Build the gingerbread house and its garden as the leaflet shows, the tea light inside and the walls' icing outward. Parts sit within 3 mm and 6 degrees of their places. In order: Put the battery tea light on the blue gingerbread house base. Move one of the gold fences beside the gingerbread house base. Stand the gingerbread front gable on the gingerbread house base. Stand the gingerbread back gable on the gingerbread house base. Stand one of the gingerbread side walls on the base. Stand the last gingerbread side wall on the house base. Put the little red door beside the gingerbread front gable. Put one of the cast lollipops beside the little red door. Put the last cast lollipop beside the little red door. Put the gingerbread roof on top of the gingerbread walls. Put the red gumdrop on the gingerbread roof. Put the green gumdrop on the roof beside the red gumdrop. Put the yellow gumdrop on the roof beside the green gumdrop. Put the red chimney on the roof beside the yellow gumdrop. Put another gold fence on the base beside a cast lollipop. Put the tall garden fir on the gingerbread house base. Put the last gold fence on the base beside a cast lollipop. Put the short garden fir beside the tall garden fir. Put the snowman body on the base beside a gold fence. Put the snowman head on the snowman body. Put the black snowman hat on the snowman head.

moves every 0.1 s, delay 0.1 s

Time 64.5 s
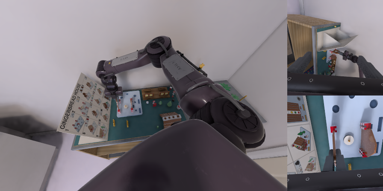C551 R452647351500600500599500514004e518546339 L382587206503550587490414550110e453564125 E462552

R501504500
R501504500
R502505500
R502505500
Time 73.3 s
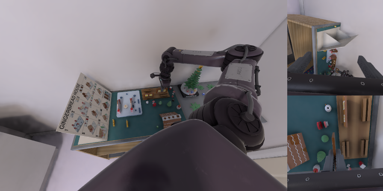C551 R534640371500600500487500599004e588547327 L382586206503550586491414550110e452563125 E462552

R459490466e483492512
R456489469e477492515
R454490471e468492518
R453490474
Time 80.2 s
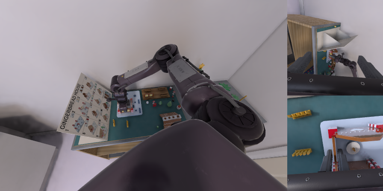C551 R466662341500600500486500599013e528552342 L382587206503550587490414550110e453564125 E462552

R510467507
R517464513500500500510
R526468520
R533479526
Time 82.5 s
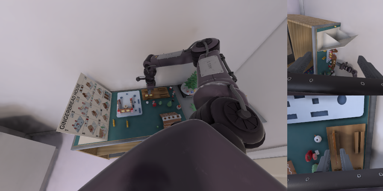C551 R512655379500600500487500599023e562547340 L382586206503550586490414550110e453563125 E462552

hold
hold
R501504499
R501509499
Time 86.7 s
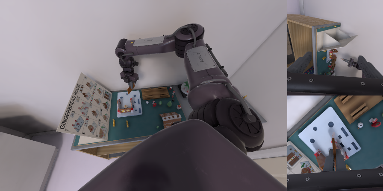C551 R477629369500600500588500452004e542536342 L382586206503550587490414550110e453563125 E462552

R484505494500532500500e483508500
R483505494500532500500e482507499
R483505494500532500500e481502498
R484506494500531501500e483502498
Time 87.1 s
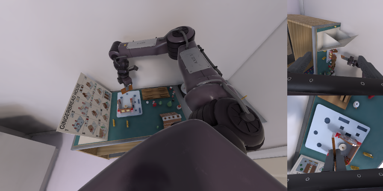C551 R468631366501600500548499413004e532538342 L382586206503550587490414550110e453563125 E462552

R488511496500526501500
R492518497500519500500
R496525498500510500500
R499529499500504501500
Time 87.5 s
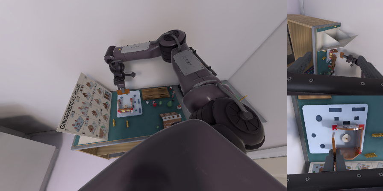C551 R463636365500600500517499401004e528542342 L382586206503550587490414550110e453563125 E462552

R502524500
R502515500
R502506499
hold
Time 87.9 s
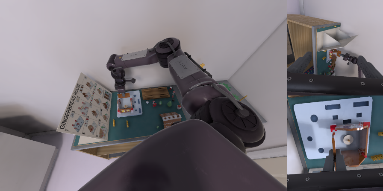C551 R462647364500600499513499401004e527548341 L382586206503550587490414550110e453563125 E462552

hold
hold
R501500500
R501502500
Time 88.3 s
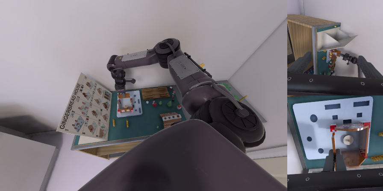C551 R462647364500600500514500401004e527548341 L382586206503550587490414550110e453563125 E462552

R502503500
R502504500
R502504500501500499500
R502504500
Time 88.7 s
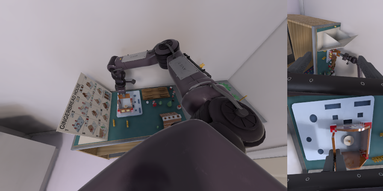C551 R462649364500600500514500401004e526549341 L382586206503550587490414550110e453563125 E462552

R502504500
R502505500
R502505500
R502505499
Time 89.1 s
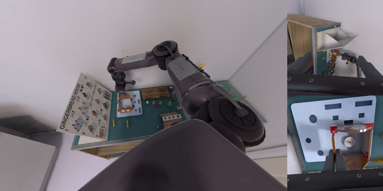C551 R463651365501600500514500401004e525550341 L382586206503550587490414550110e453563125 E462552

R502504499
R501504500
R501505500
R502505499
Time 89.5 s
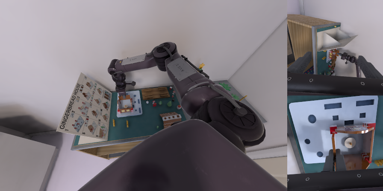C551 R462653364501600500514500401004e525551341 L382586206503550587490414550110e453563125 E462552

R502504500
R502504500
R501505499
R501505499
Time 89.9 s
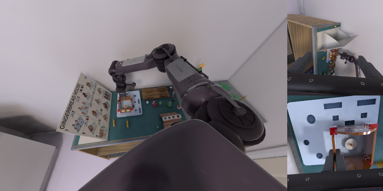C551 R463656364501600500514500401004e524553341 L382586206503550587490414550110e453563125 E462552

R501504500
R501504500
R501505500
R502505500
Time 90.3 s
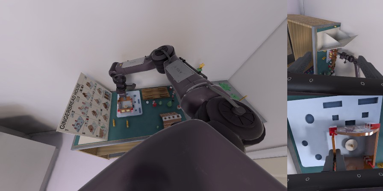C551 R462658364501600500514500401004e524554340 L382586206503550587490414550110e453563125 E462552

R502504499
R502504499
R502505500
R501505500
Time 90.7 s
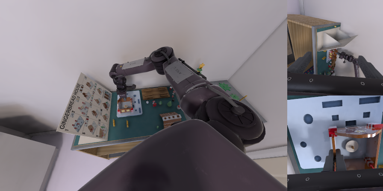C551 R463661364501600500514500401004e523556340 L382586206503550587490414550110e453563125 E462552

R501504500
R501504500
R501504500
R502504499
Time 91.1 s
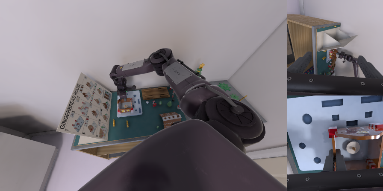C551 R463663364501600500514500401004e522557340 L382586206503550587490414550110e453563125 E462552

R502503499
R501502500
hold
hold
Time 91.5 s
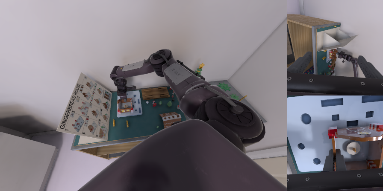C551 R462664365500600500514500401004e522558340 L382586206503550587490414550110e453563125 E462552

hold
R502500500
R502500500500500500510
R502500500500500500509
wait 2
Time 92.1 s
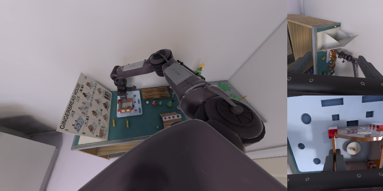C551 R463664365500600500514500401004e523557340 L382586206503550587490414550110e453563125 E462552

hold
hold
R501498499
R501492499
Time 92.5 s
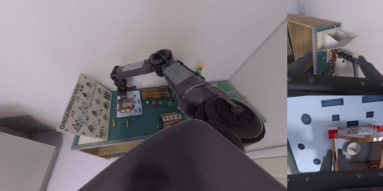C551 R463664364500600500514500401013e523558340 L382586206503550587490414550110e453563125 E462552

R502484499e501489502
R508473499500504500500e510482504
R515465499500509500532
R525466497500516500500
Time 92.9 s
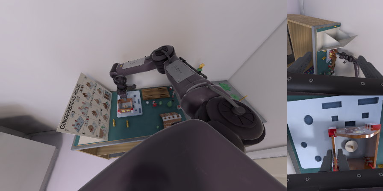C551 R464657364500600500511500401013e526553341 L382587206504550587490414550110e453563125 E462552

R534472495499522500500
R540484495499526500500
R543495495500528500500
R544505494500529500500
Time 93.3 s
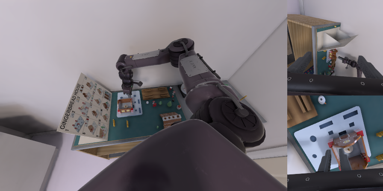C551 R477646363500600500480500402026e542548343 L382587206504550587490414550110e453563125 E462552

R544511494500529500500e539505495
R544514495500529500500e538505492
R544515494499529500500e536506491
R545516494499529500500e534507489
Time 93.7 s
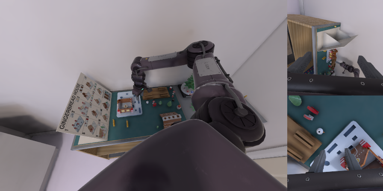C551 R499650360500600500435500424045e565551340 L382586206503550587491414550110e453564125 E462552

R544516495500529500500e536506486
R542515494500528500500e531504486
R539515494500526500500e528502486
R529510496500520500500
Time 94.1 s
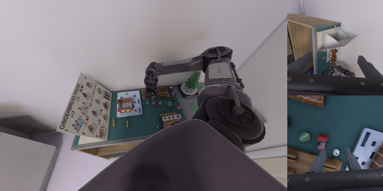C551 R517657358500600500408500460045e579553333 L382586206503550587491414550110e452564125 E462552

R519506497500512500500
R509503499500506500500
hold
hold
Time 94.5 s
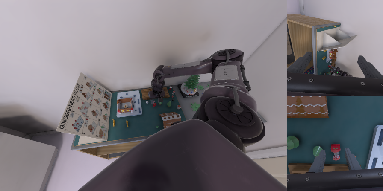C551 R524660357500600500403500476045e582553331 L382586206503550586491414550110e452563125 E462552

hold
R500503499
R500508498
R501514498
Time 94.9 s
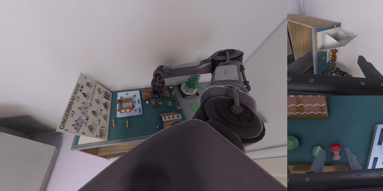C551 R524661357500600500403500476045e582553332 L382586206503550587491414550110e452563125 E462552

R500518499
R500514499
R500508499
R501503499501501500500
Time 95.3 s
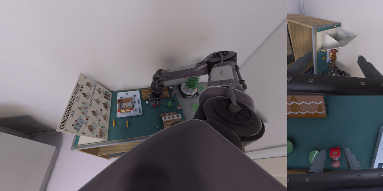C551 R524668357500600499403500476045e579556333 L382586206503550586490414550110e452563125 E462552

hold
hold
R501500500500500501460
R501500500500500501460
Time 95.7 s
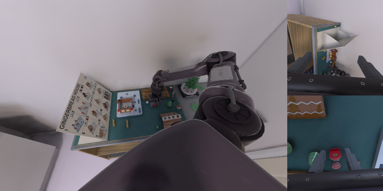C551 R524668357500600500403500476045e580556333 L382586206503550587491414550110e452563125 E462552

R501500500500500500460
hold
hold
R500499499500500500468
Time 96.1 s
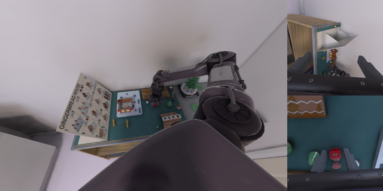C551 R524668357500600500403500476027e580556333 L382586206503550586490414550110e452563125 E462552

hold
hold
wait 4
R501491499
R500482499500499500500
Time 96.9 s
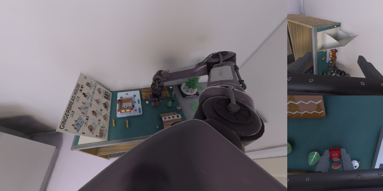C551 R524668357500600500403500476026e580555332 L382586206503550586491414550110e452563125 E462552

R496470499500495500500
R490461499500490500500
R483462498500483500500
R475469498500476499500
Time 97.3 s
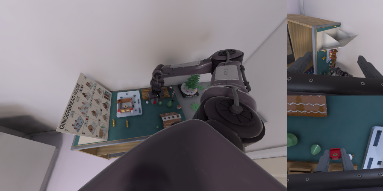C551 R521654357499600500406500465026e582552332 L382586206503550587491414550110e452563125 E462552

R470477498500471499500e478492513
R468484498500469500500e474492514
R468486498500469500500
R469486498500469500500
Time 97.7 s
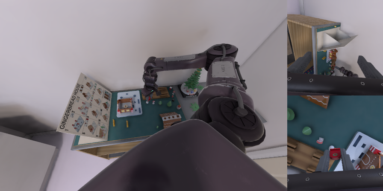C551 R507645356500600500431500428026e572549337 L382586206503550586490414550110e452564125 E462552

R469486498500469500500
R468487498500468500500e471491510
R468487498500468500500e468483508
R469488498500469500500e468483506
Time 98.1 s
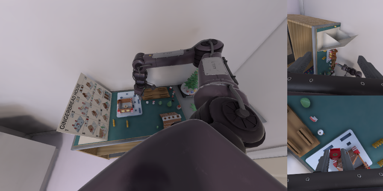C551 R493639355500600500473500404026e558545341 L382587206503550586490414550110e453564125 E462552

R473495498500473500500
R478505498500478501500
R488522499500486501500
R495537500500494501500
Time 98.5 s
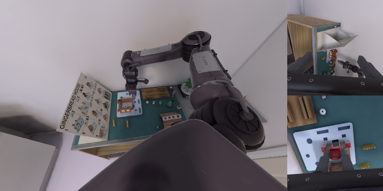C551 R482639355500600500511500401026e549544343 L382586206503550587490414550110e453563125 E462552

R500544500
R501542500501500500500
R501533500
R501521499
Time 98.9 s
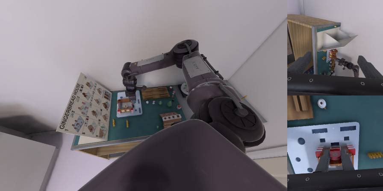C551 R480657354500600500514500401026e543552343 L382586206503550586490414550110e453563125 E462552

R502509499
hold
hold
hold
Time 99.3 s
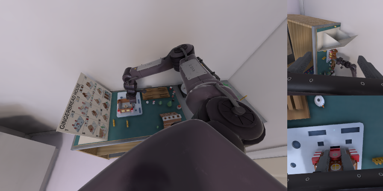C551 R481661355500600500514500401026e543554343 L382586206503550587490414550110e453563125 E462552

R501500500
R500501500
R500503499
R501504499
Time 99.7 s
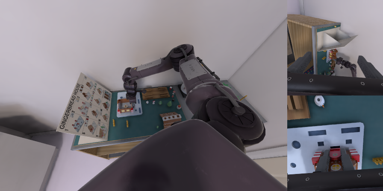C551 R480662355500600500514500401026e543554343 L382586206503550587490414550110e453563125 E462552

R501505500
R501505500
R501504500
R501504500
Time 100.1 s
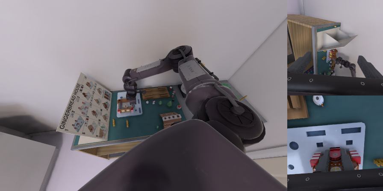C551 R480664355500600500514500401026e542555343 L382586206503550587490414550110e453563125 E462552

R502505500
R502504499
R501503499
hold
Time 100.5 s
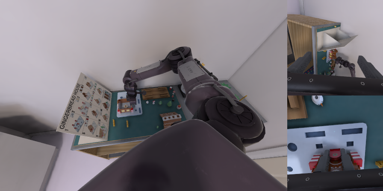C551 R480666355500600500514500401026e542556343 L382586206503550587490414550110e453563125 E462552

R501500500
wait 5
R502501500
hold
hold
R501500500
hold
hold
hold
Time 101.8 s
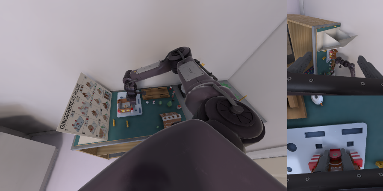C551 R480666355500600500514500401026e541556343 L382586206503550587490414550110e453563125 E462552

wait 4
R501500500500500500510
R501500500500500500508
hold
hold
R501497499
R502491499
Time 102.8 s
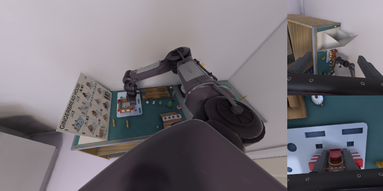C551 R480666355500600500514500401034e542556343 L382586206503550587490414550110e453563125 E462552

R502482500
R502469500
R503460501
R509462503500501500500
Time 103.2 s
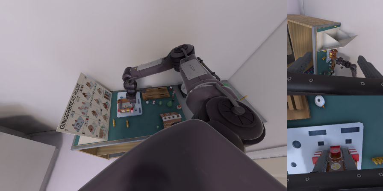C551 R481656355500600500514500401034e546551343 L382586206503550587490414550110e453563125 E462552

R518471506500503500490
R531486511499505500500e527492497
R541498515499506500500e531496495
R546505517500507500500e534500493
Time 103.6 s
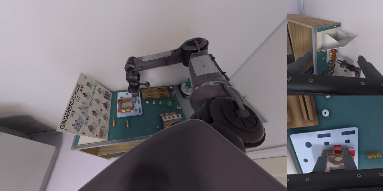C551 R491646359500600500508500400024e558547342 L382586206504550587490414550110e453563125 E462552

R548508517500507500500e533502491
R548508517500507500500e532502490
R548508517500508500500
R548508518500508500500
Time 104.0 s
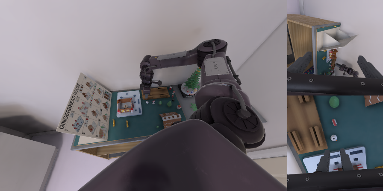C551 R511649366500600500497500400024e573548337 L382586206503550587491414550110e452563125 E462552

R547508517500507500500
R547508517500507500500
R548507517500507499500
R548507517501507500500
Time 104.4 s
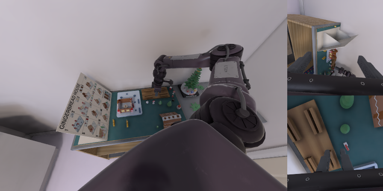C551 R532653375500600499486499401024e583550331 L382586206503550587491414550110e452563125 E462552

R547508517501508500500
R547508517500508500500
R546507517500507500500
R545507516500507499500
